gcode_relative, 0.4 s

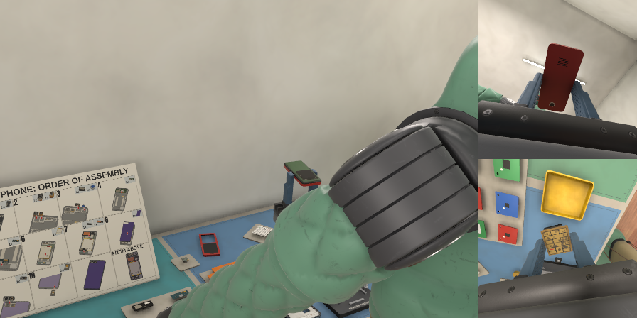R 465 -565 145, 0 0 -100, -99 -15 0, 41. L 561 -248 323, 0 0 100, 46 89 0, 48. Base. Camera -190 804 942, 61 -68 -41, -73 -68 4

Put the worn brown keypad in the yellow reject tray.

T1 G91 G1 X-20.8 Y-45.1 Z-62.1 A-0.1 B-0.1 C-9.0 S38.8
T2 G91 G1 X0.0 Y0.0 Z0.0 A0.0 B0.0 C0.0 S37.5
